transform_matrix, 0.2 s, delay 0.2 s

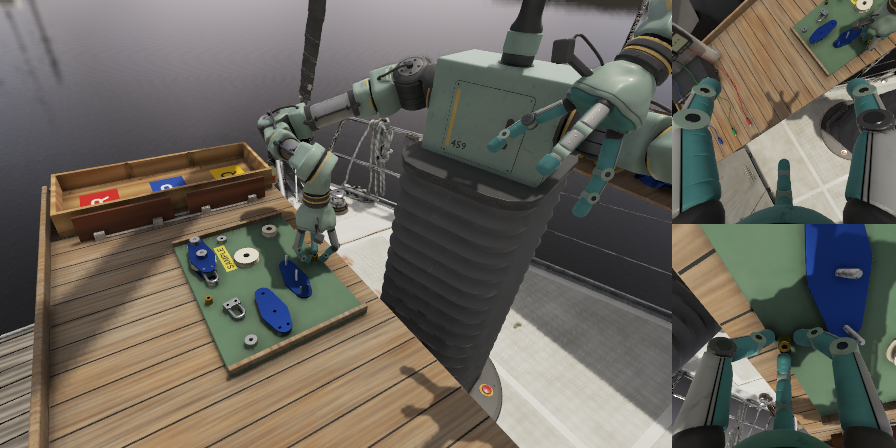R 372 -220 886, 0 0 -100, 34 -94 0, 27, tips 0 -21 146, 19 11 146, -19 10 146. L 357 182 1256, 52 -28 -81, -39 -92 7, 142, tips 0 82 147, 71 -41 147, -71 -41 147. Base. Camera 870 279 1465, -62 -54 -57, -68 73 5
right matrix: 0.939 0.345 0.001 0.372 0.345 -0.939 0.002 -0.220 0.001 -0.002 -1.000 0.886; gripper: 0.027; thumb: 0.000 -0.021 0.146; index: 0.019 0.011 0.146; middle: -0.019 0.010 0.146
left matrix: 0.758 -0.393 0.521 0.357 -0.282 -0.917 -0.281 0.182 0.588 0.066 -0.806 1.256; gripper: 0.142; thumb: 0.000 0.082 0.147; index: 0.071 -0.041 0.147; middle: -0.071 -0.041 0.147
base: 0.000 0.000 0.000

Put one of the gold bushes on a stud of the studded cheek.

right matrix: 0.939 0.345 -0.008 0.373 0.345 -0.939 -0.003 -0.220 -0.008 0.000 -1.000 0.886; gripper: 0.015; thumb: 0.000 -0.014 0.146; index: 0.013 0.008 0.146; middle: -0.013 0.008 0.146
left matrix: 0.758 -0.393 0.520 0.358 -0.282 -0.917 -0.281 0.182 0.588 0.066 -0.806 1.256
